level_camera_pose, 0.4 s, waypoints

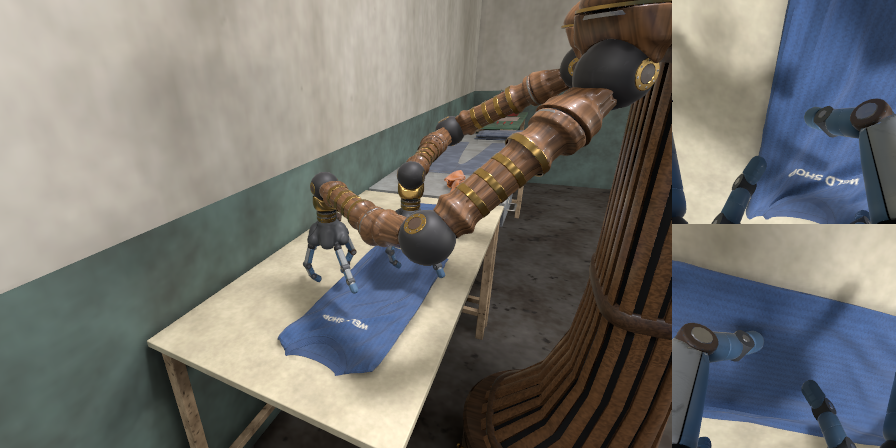R 205 593 1076, 0 100 1, -88 0 -47, 68, tips 0 -44 179, 146 0 157, 0 44 179, -146 0 157. L -50 596 1021, 0 100 0, 88 0 47, 68, tips 0 44 179, 146 0 158, 0 -43 179, -144 0 160. Base. Camera 1492, -2 39 92, 100 6 0
R551648519500600501412500453068t500500500i500500500m500500500r500500500 L488649505500600500588500547068t500500500i500500500m500500500r500500500 B500500500

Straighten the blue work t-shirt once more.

R550660496500600500430500429068r500500501 L500659525500600500570500572067t500500501r498500498
